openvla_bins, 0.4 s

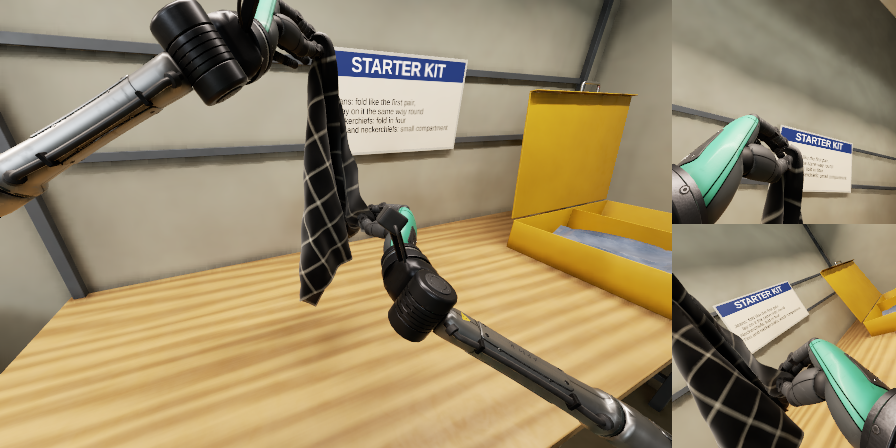R 54 -14 466, -58 -19 79, 73 -55 41, 0, tips 14 44 122, 21 55 125, 4 53 124, -13 50 121, -28 52 109. L -32 -279 385, 65 -13 75, 43 88 -21, 0, tips 15 -42 123, 21 -57 125, 4 -57 125, -13 -53 121, -28 -55 109. Base. Head 5 14. Camera 1312, -1 -92 -38

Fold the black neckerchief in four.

131 126 106 126 143 100 0 128 128 128 128 128 128 128 128 128 128 127 128 128 128 128 111 133 137 130 121 144 0 128 128 128 128 128 128 128 128 128 128 128 128 128 128 128 128 128 128 128 128
